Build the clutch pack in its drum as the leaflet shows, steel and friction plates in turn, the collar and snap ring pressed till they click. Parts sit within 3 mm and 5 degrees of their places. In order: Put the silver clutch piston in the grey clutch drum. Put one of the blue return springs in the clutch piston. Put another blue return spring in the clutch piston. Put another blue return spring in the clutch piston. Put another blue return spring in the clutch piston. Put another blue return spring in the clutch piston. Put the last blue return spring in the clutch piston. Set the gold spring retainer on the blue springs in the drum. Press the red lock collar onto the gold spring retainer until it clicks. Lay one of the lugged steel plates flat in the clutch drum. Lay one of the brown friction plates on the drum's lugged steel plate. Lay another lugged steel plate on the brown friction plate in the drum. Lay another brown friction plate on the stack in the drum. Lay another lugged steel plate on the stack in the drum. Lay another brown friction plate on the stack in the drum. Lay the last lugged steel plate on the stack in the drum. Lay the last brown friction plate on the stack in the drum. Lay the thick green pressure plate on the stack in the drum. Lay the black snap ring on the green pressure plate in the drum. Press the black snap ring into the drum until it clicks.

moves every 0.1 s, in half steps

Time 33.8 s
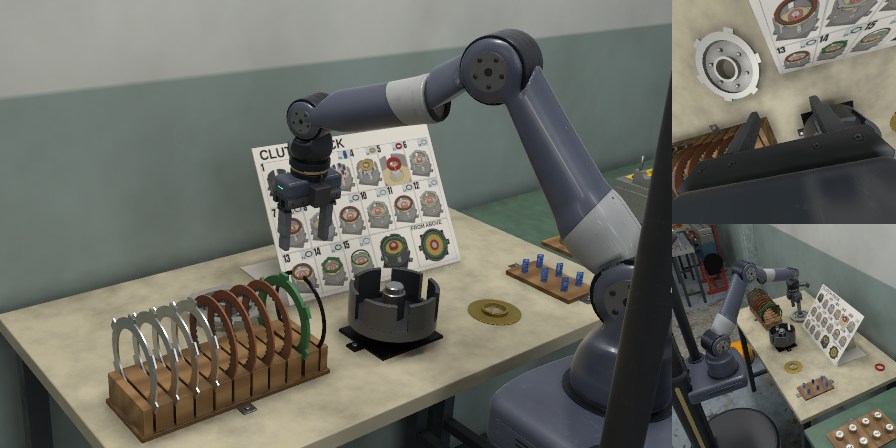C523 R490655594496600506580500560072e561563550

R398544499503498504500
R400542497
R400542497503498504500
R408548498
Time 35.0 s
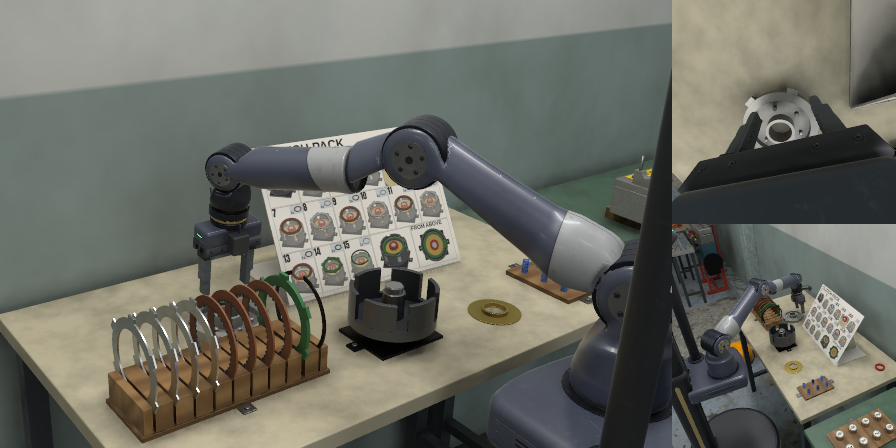C523 R458676593494600508579500561072e536597554

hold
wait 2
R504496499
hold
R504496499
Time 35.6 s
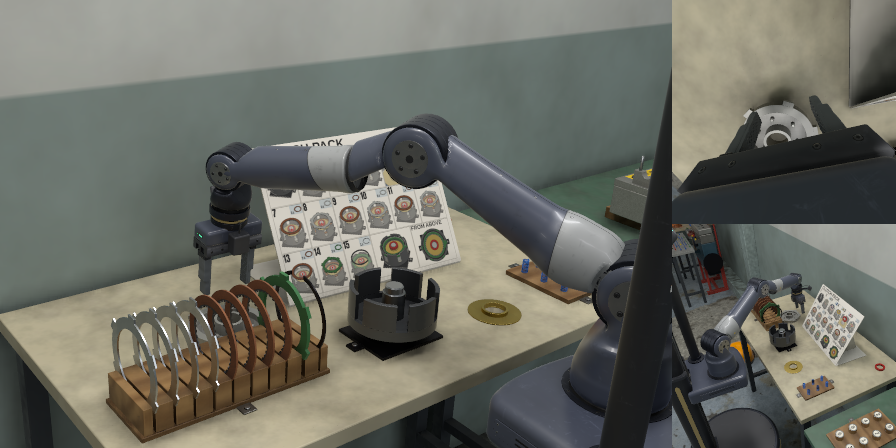C523 R458676593494600508579500561072e536596554

hold
hold
R502486500
R504474497
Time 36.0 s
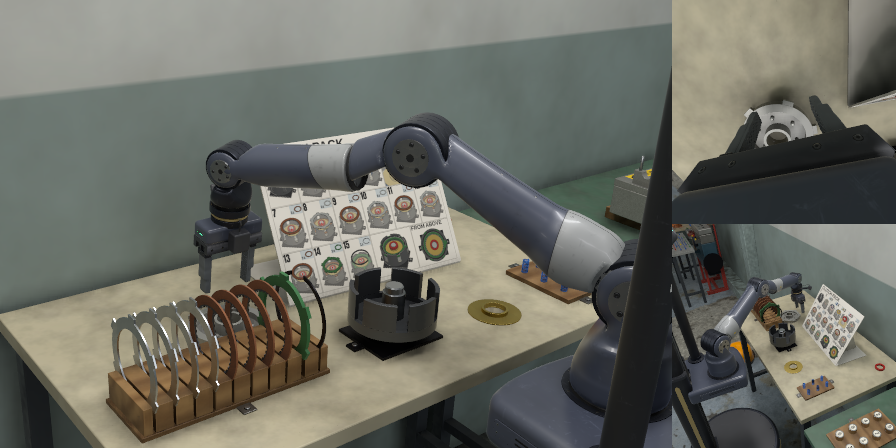C523 R458674593494600508579500561072e536596554

R507472481493500495500
R510480462486502488500
R513490447479504485500
R516500438477504484500
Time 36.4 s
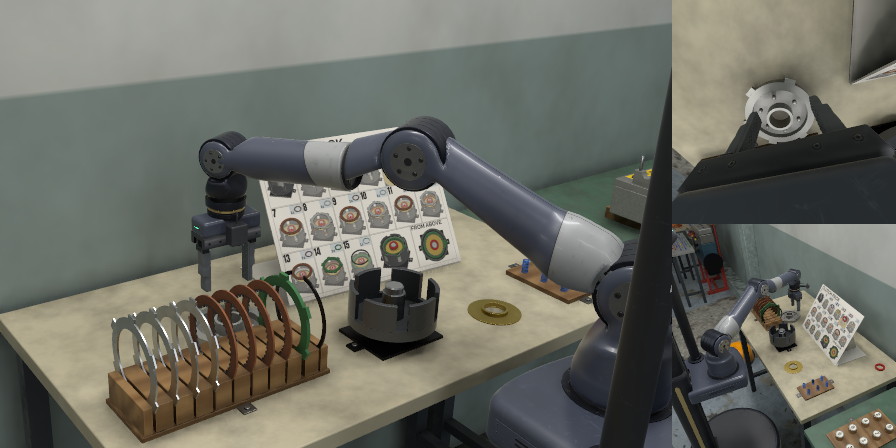C523 R460671584502600496580500560072e535597553

R516504438477504482500
R515510445479504483500
R510516466486502490500
R505520485
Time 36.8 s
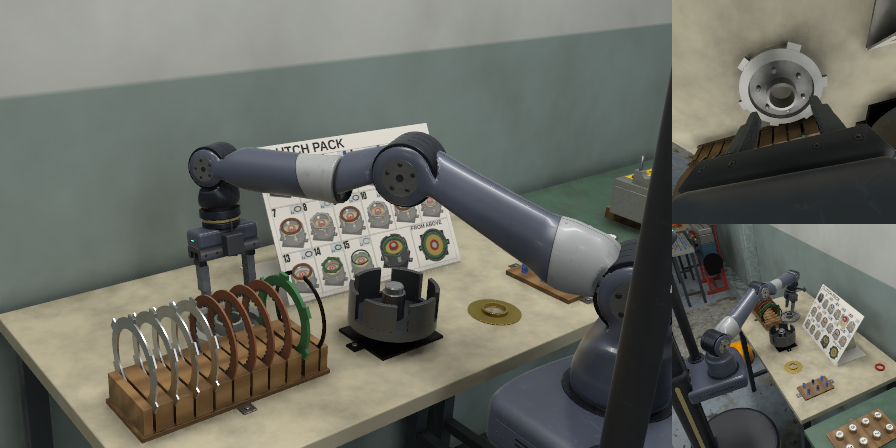C523 R462674575512598484581500559072e532603552

R503514495
hold
hold
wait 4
R502510500
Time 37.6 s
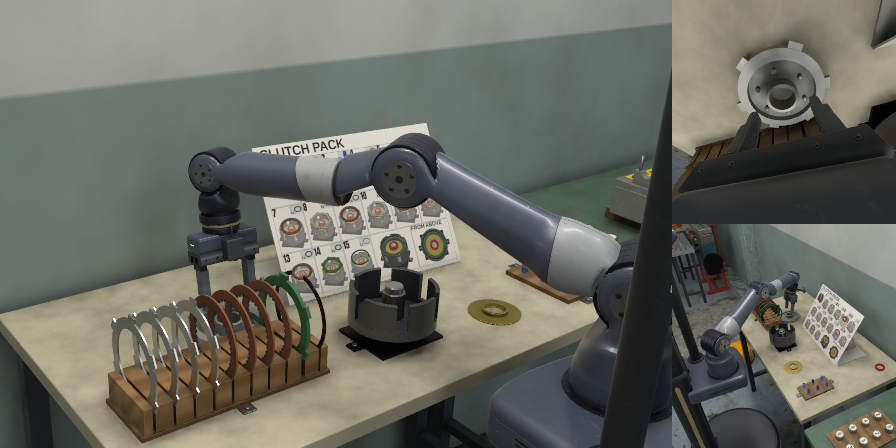C523 R462675574512598484581500559072e532604552

R502522502
R502532502
R502534500
R502532500
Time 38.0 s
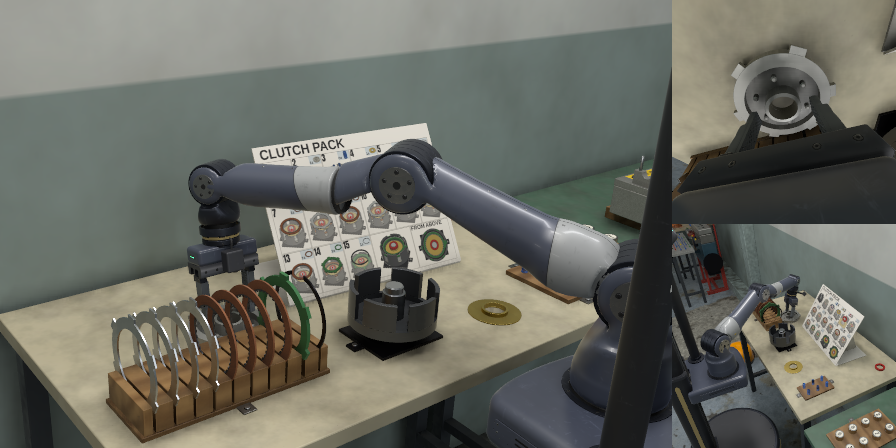C523 R462682575512598484581500558072e531606552

R502524500
R502512500
hold
hold
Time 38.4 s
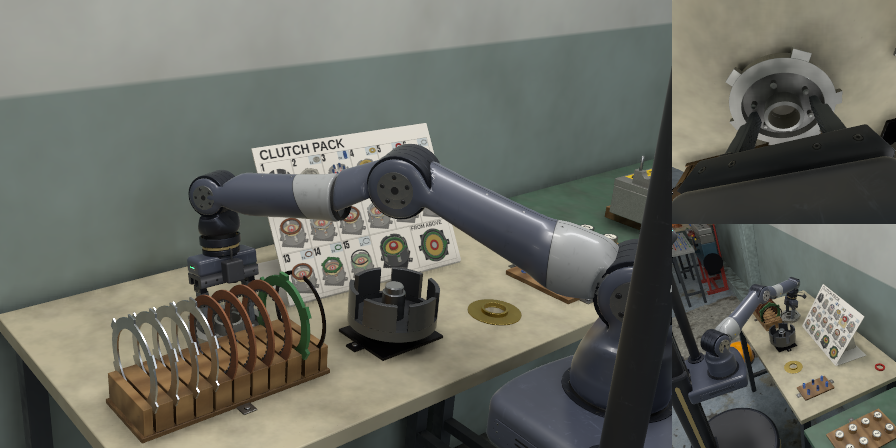C523 R462686575512598484581500559072e531608553

hold
R502496500500500500460
R502496500500500500460
R504498499500500500460
R504500499500500500460
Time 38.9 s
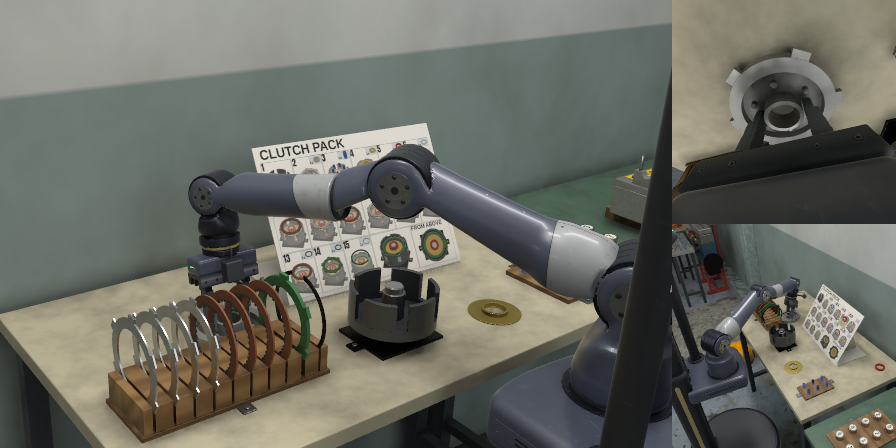C523 R462685575512598484581500559051e531608553

R502498500500500500460
R502498500500500500490
R502498500500500500490
R502498500500500500490
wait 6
R505486507
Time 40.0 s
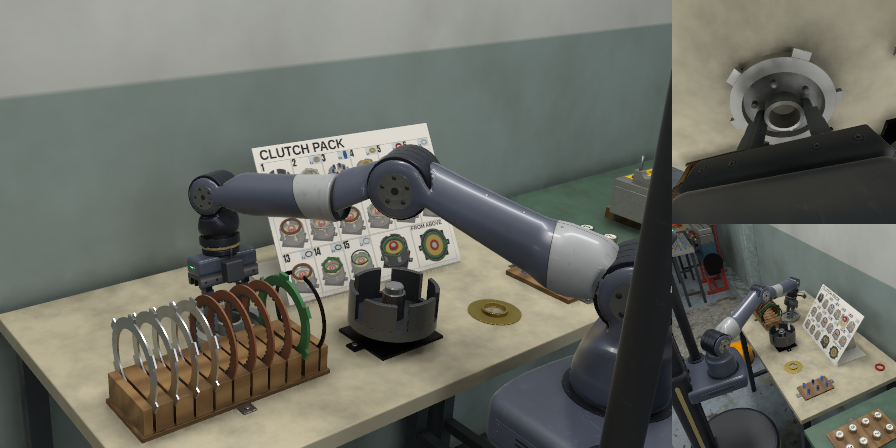C523 R462685575512598484581500559051e531608553

R507474519
R513458538
R517446552
R519436551
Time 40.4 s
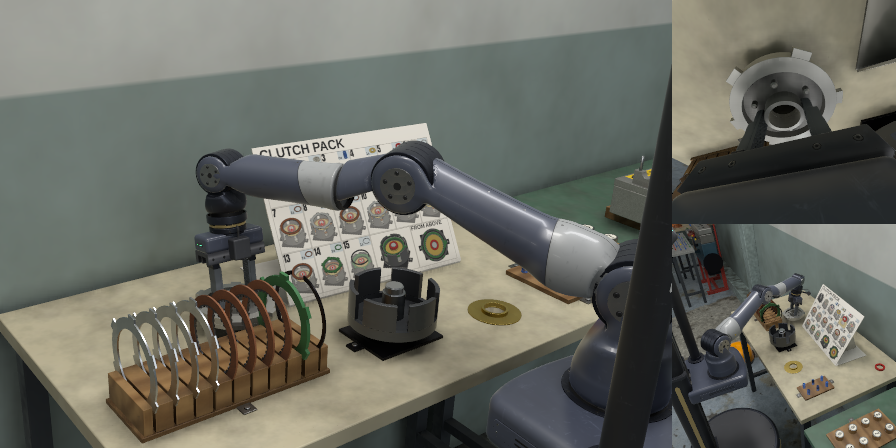C523 R464677584512598484581500559051e533608556

R522428543
R524414530
R529402517500498500500
R544402507
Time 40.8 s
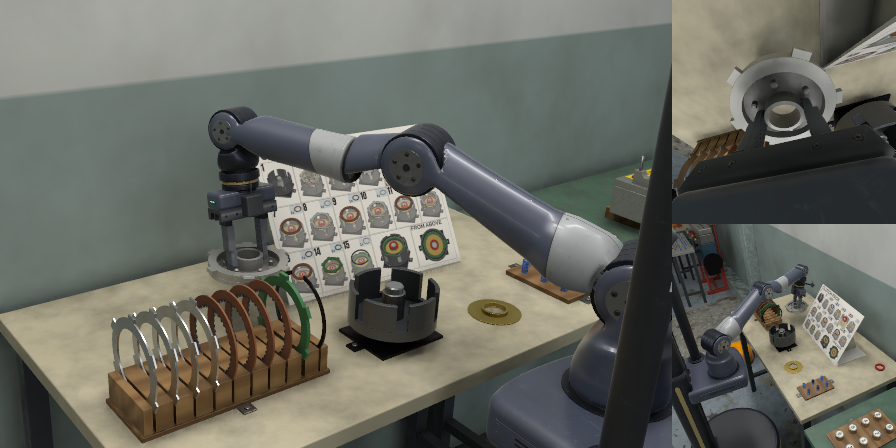C523 R470659589512598484581500559051e536601559

R561412501
R580438494
R595466485500498500500
R604488482
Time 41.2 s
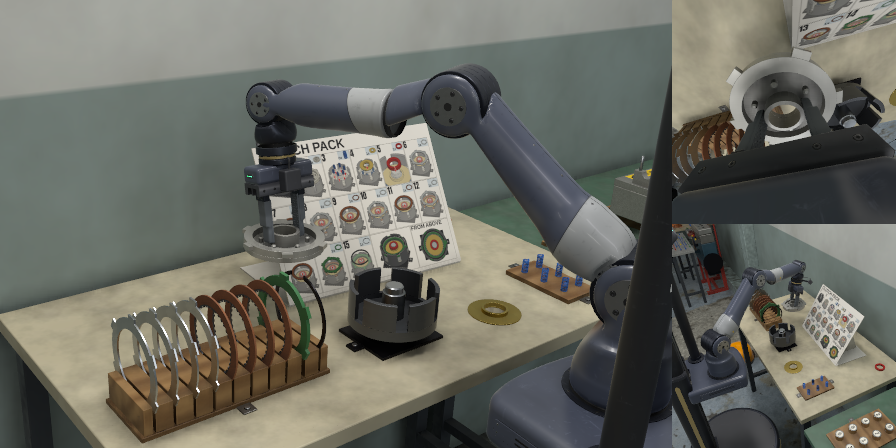C523 R487649588512598484580500560051e549577555

R608500481
R606508479
R606508477
R606508477500498500500
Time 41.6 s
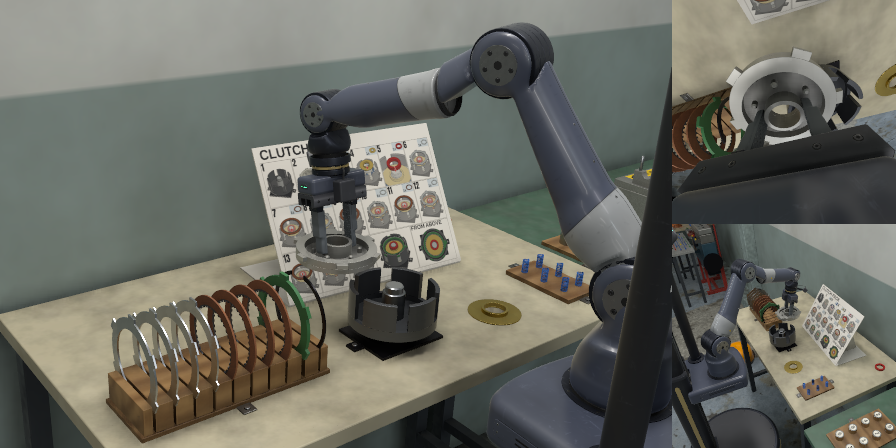C523 R510652583512598484580500560051e565561550

R606508479
R602510480
R596514481500500498500
R563520487
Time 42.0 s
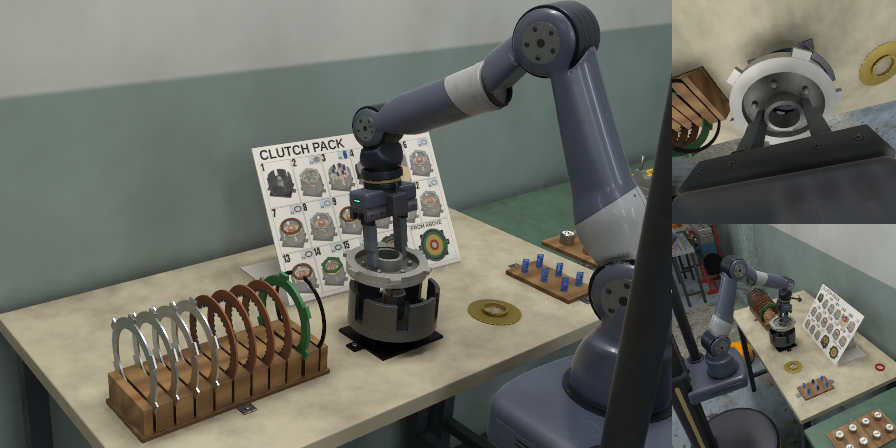C523 R530655579512598484580500561051e578552545

R529524493
R508516499
hold
hold
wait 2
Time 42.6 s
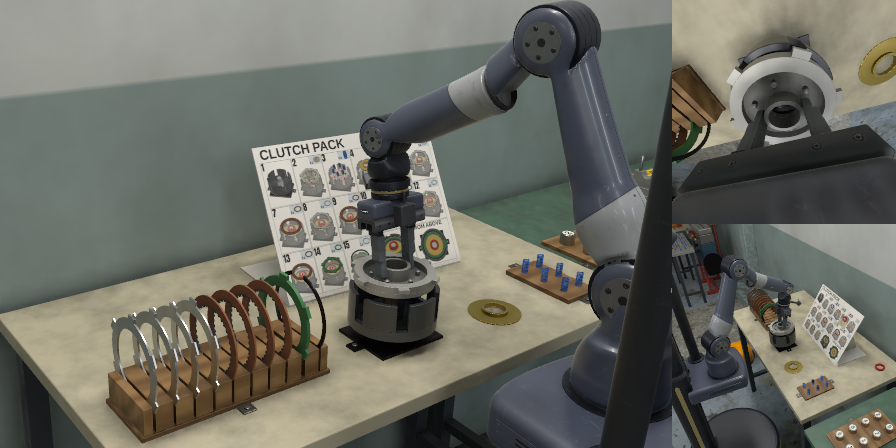C523 R532659579512598484580500561051e578552545

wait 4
R504500499
R506504499
R506506499
R504506499
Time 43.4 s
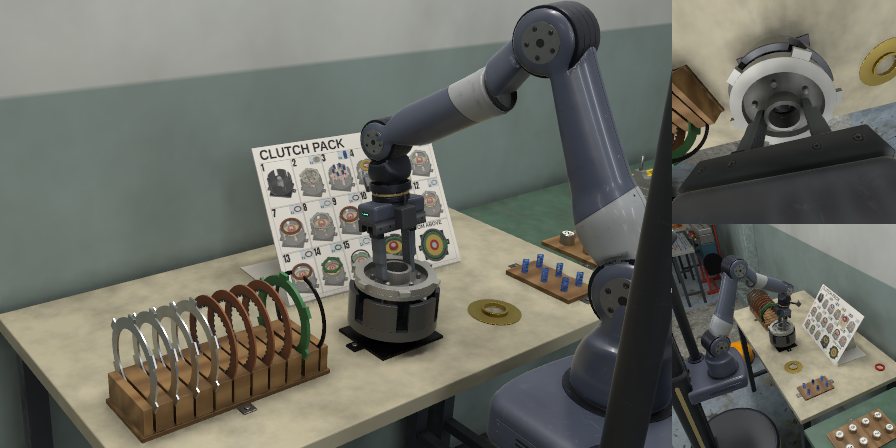C523 R533660578512598484580500561051e578552546

R502506500
R502506500
R502506500
R502506500
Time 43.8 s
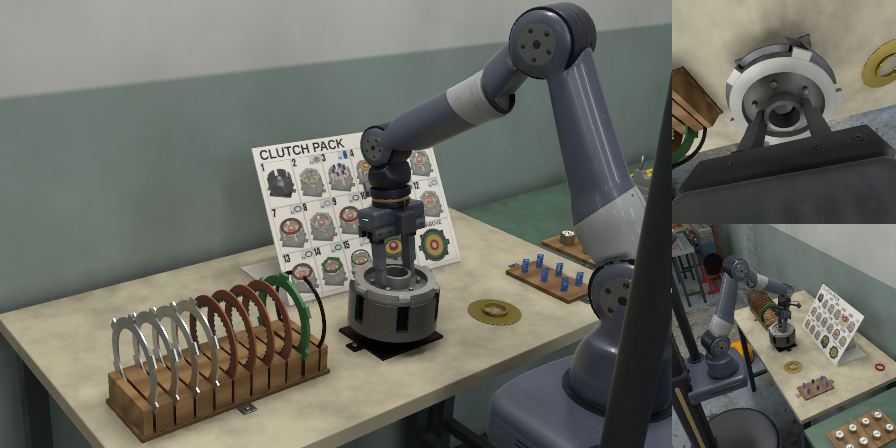C523 R533663578512598484580500561051e577553546

R502506500
R502506500
R502506500
R502506500
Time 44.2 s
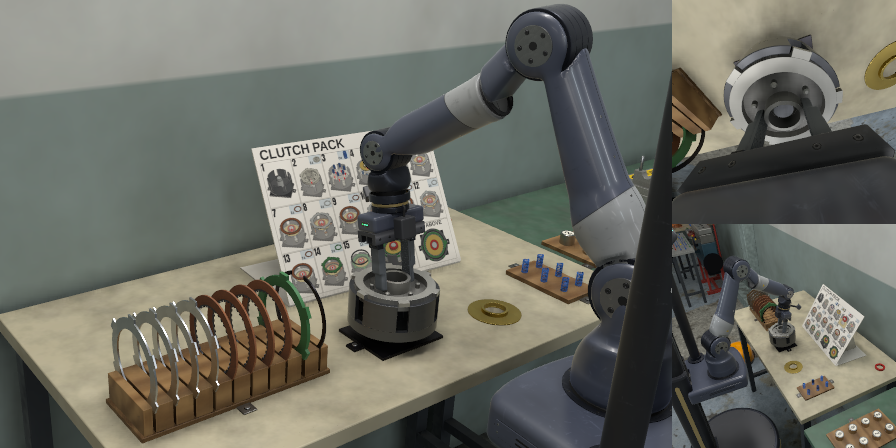C523 R533665578512598484580500561051e576553547

R502508500
R502506502
R502506502
R502506500
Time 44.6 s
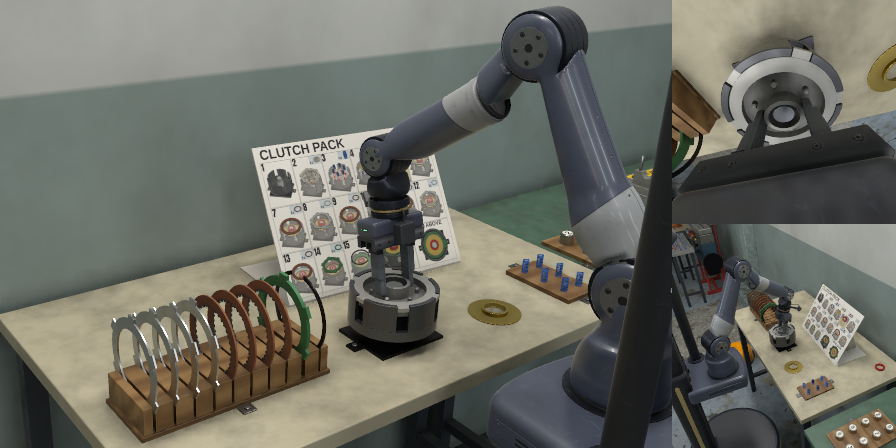C523 R533667578512598484580500561051e575554548

R504506499
R504506499
R502508500
R502508500
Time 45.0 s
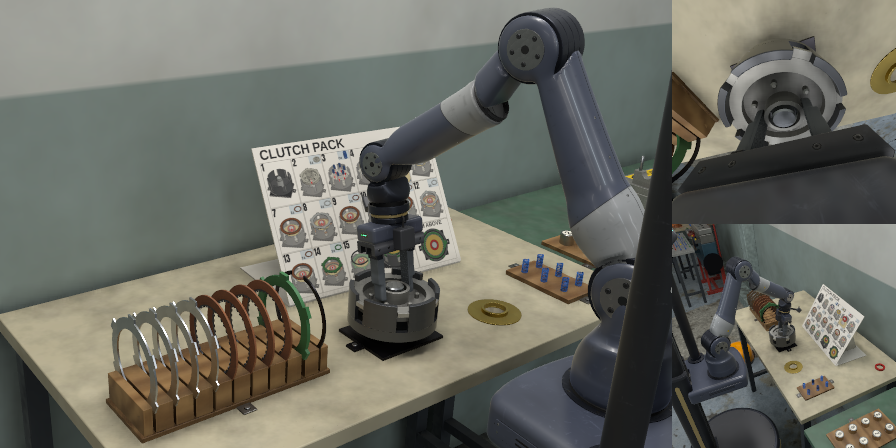C523 R533670578512598484580500561051e574555549

R502506500
R504506499
R504506499
R502506500
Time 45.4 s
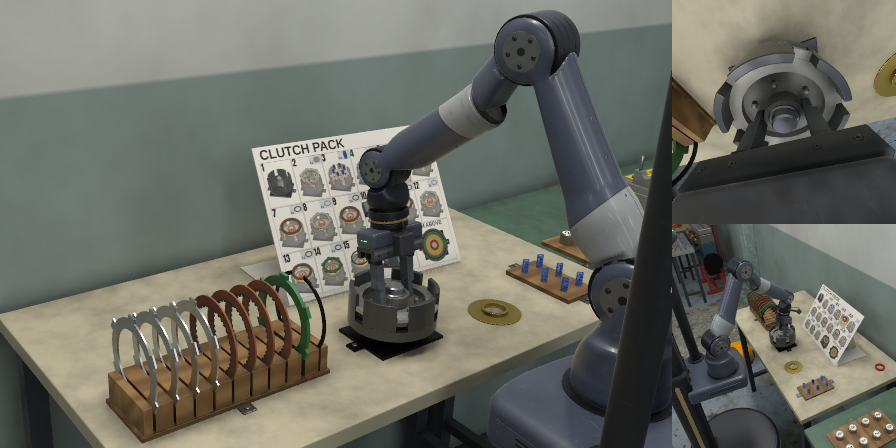C523 R533672578512598484580500561051e573556550

R502506502
R502506502
R502506500
R504506499
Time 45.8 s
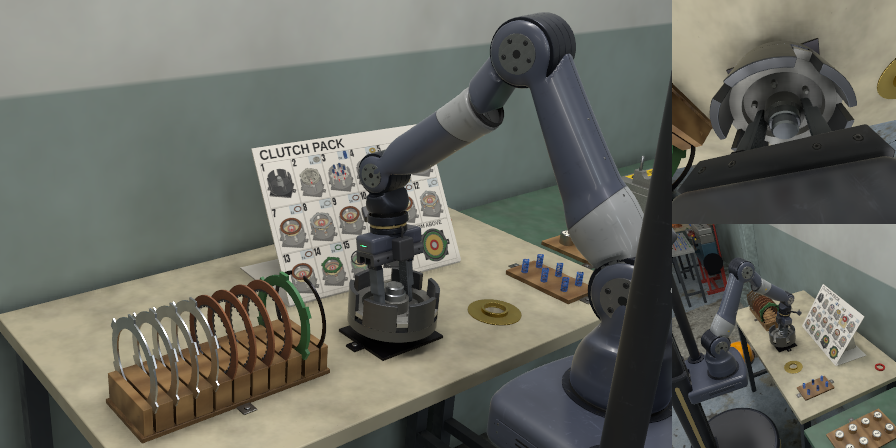C523 R533675578512598484580500561051e572557551

R504508499
R502506500
R502502500
hold
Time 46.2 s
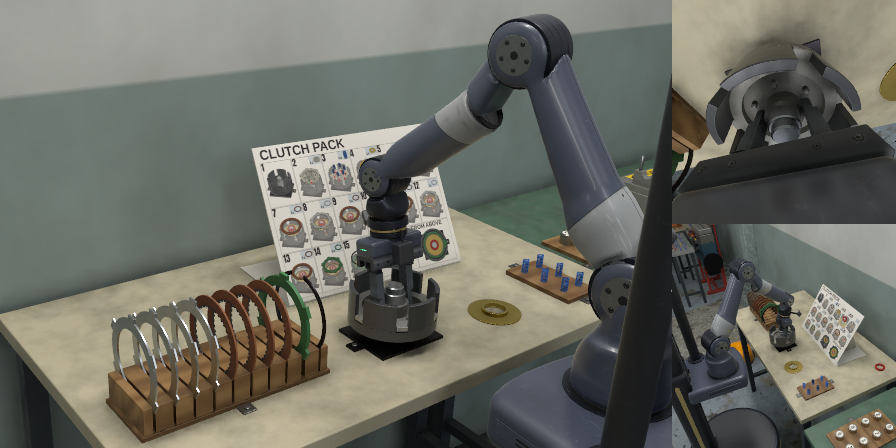C523 R533676578512598484580500560051e571557551

hold
R502496500
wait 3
R502498500500500500513
hold
hold
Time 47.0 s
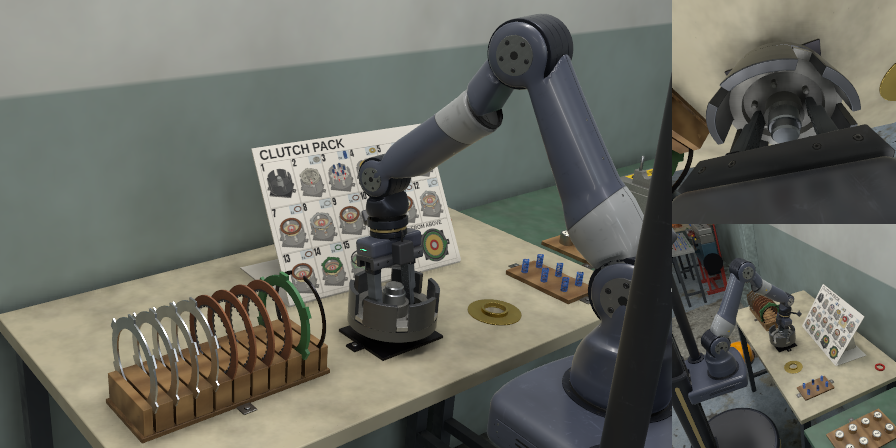C523 R533676578512598484580500561064e571557551

R502500500
hold
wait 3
R502486500
R504468499
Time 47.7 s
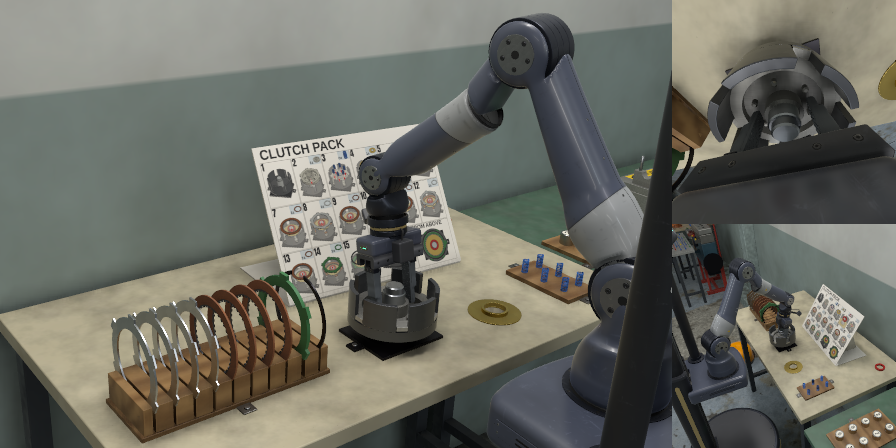C523 R533674578512598484580500561064e572557551

R506438501
R513420506500502500500
R540436519502512500500
R567464533504522499500
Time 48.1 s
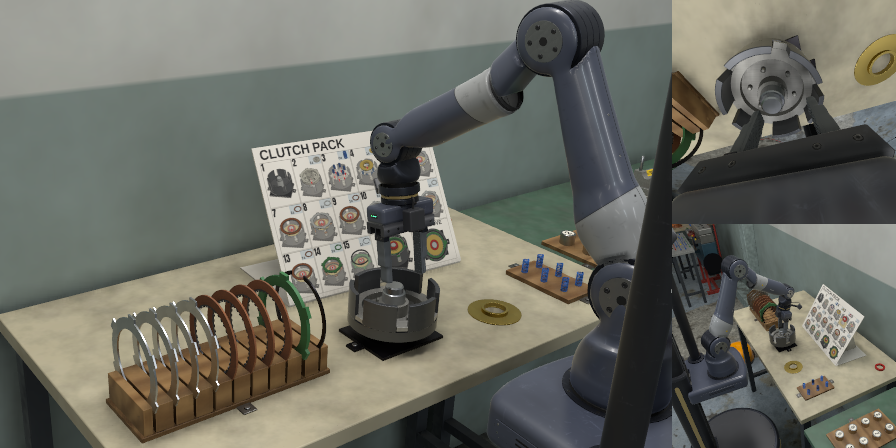C523 R538661581511598485583499556064e580551546

R587486544504528501500
R591498547506530501500
R594504549506528501500
R591506547506526499500
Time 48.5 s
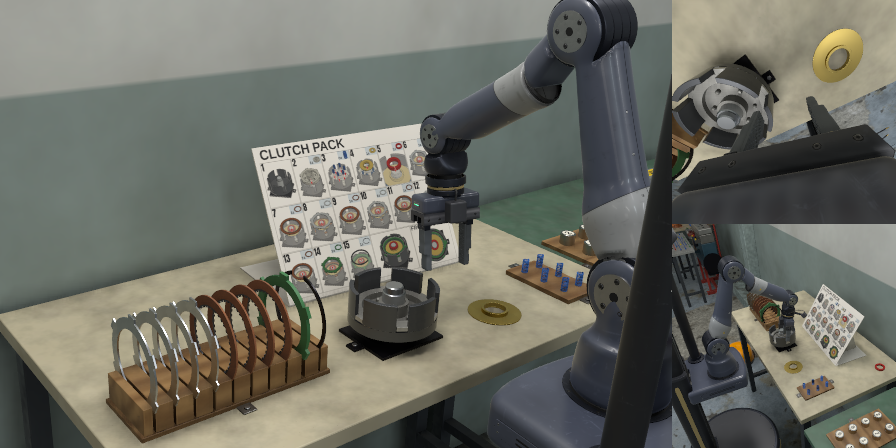C523 R558661591507599487593499537064e590548547

R589510545506530499500
R585512544506532501500
R585514546508534501500
R591516547508534499500
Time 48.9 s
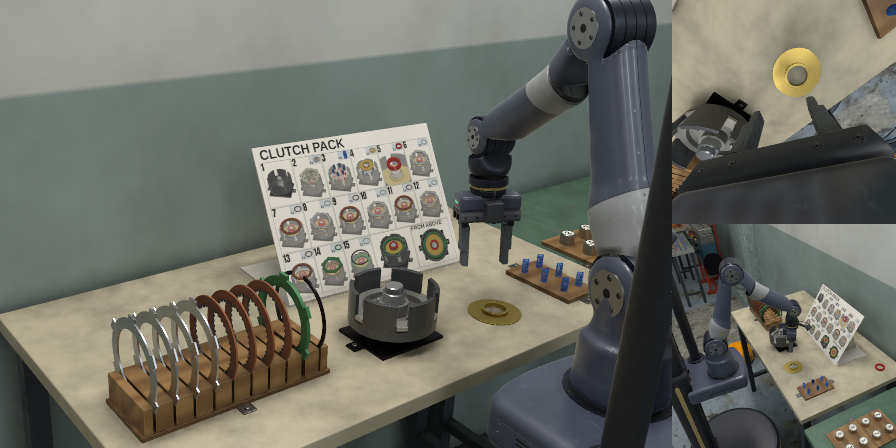C523 R576663601503599490599498513064e598548550

R593516547508532499500
R593516547508532501500
R594518549506532501500
R594518549506532501500
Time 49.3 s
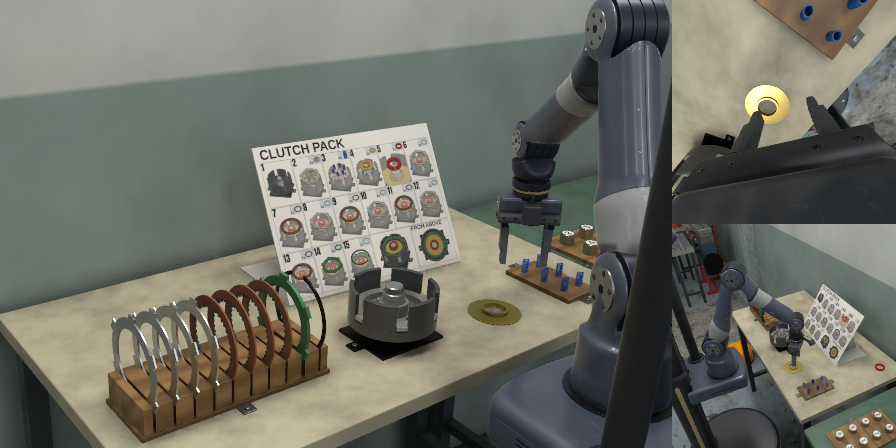C523 R596667612501600494599499488064e605549555

R592516549508532499500
R589518547508532499500
R581520543506528499500
R569520537504522499500
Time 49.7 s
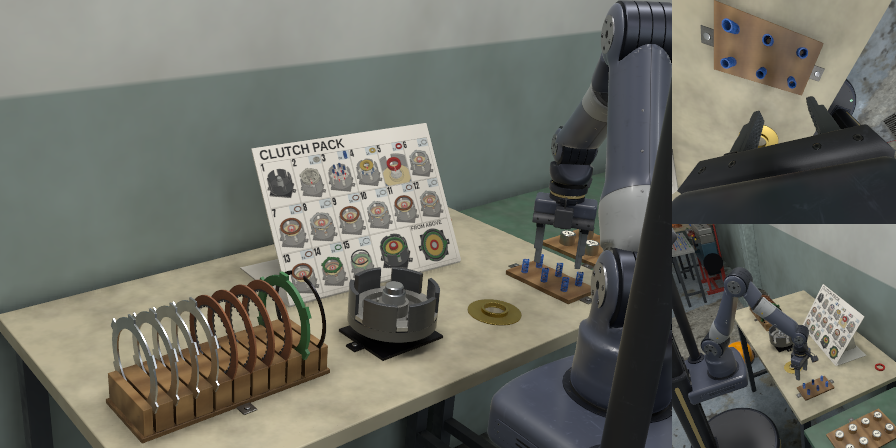C523 R615671621500600498594500467064e613552562

R547520526504514499500
R531522515504508499500
R514514508502504500500
hold
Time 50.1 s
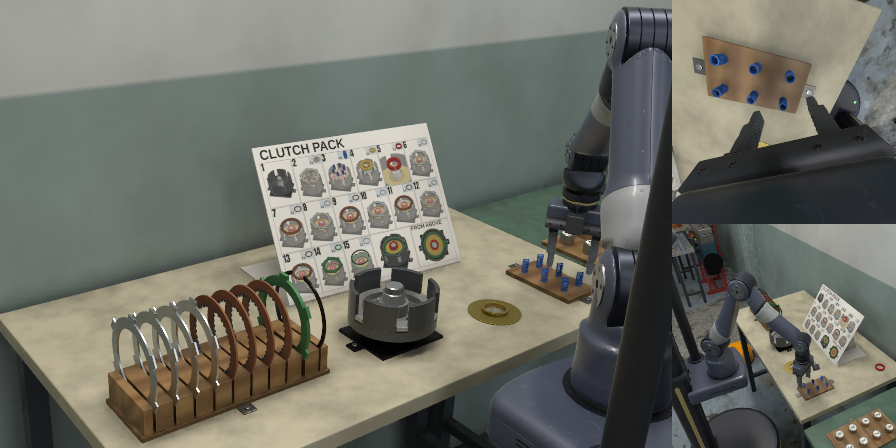C523 R620675625500600500592500462064e616555567

hold
hold
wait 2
R498500498
hold
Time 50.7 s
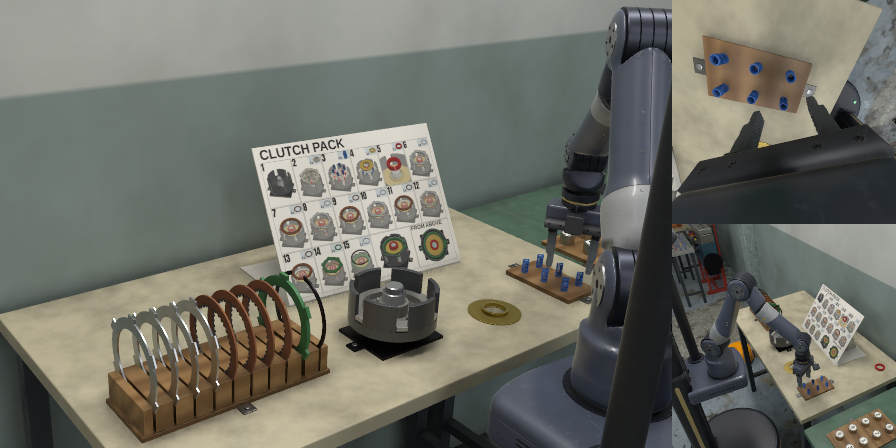C523 R620675624500600500592500462064e616555567

R500500498
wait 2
R497508496500500500462
R497516494
R497524496
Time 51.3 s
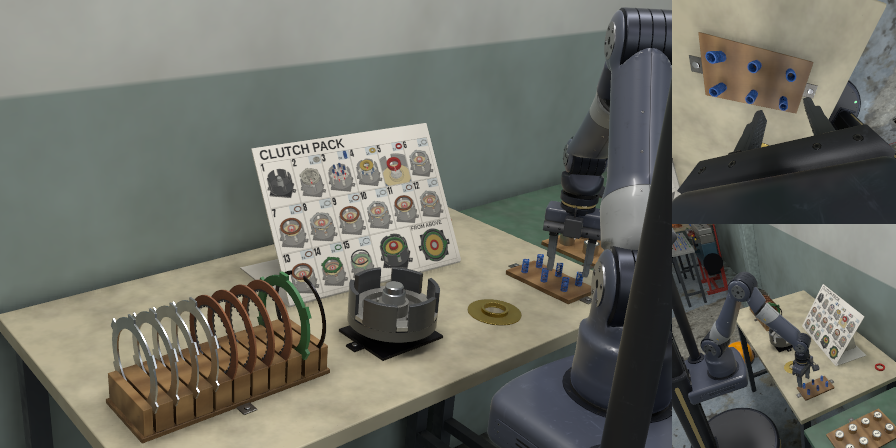C523 R620677624500600500592500462052e616556568

R498528498
R497526496
R500520498
R500510498
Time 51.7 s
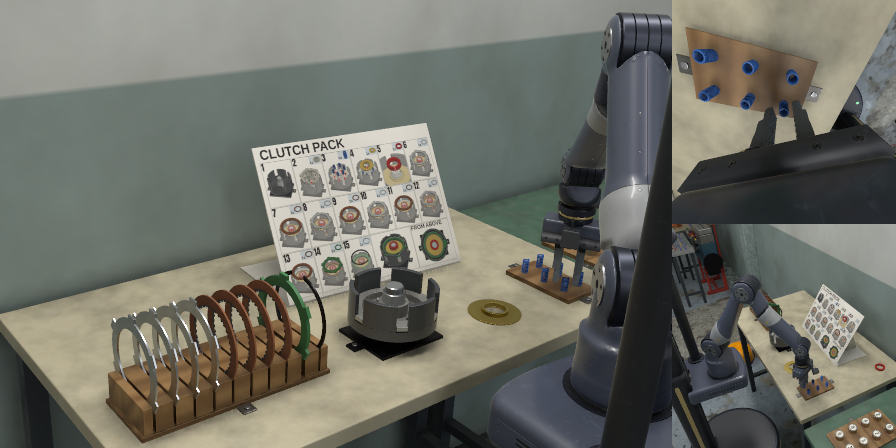C523 R619682624500600500592500462026e616558571

hold
hold
hold
R500498500500500500474
hold
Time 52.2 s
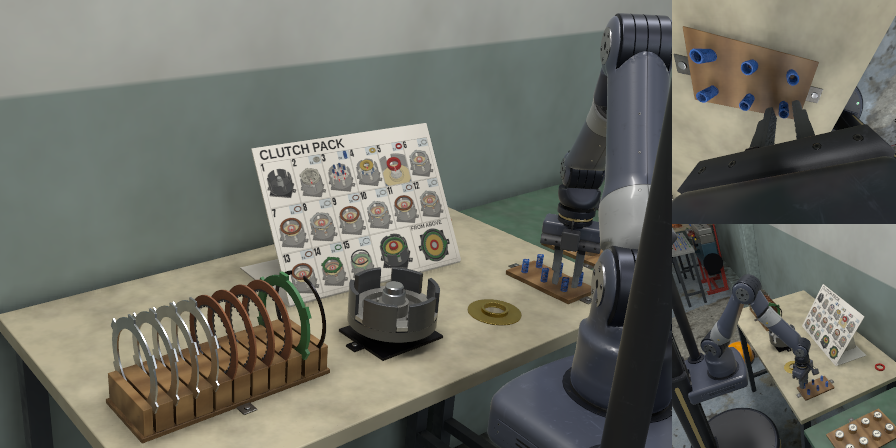C523 R619683624500600500592500462025e616558571

hold
hold
hold
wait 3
R500484498
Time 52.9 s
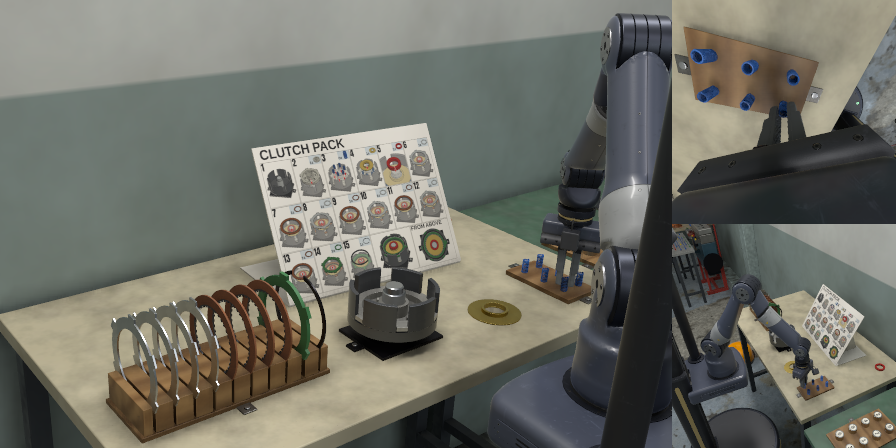C523 R619683624500600500592500462012e616558571

R491468495
R462460482
R432460469
R414462462
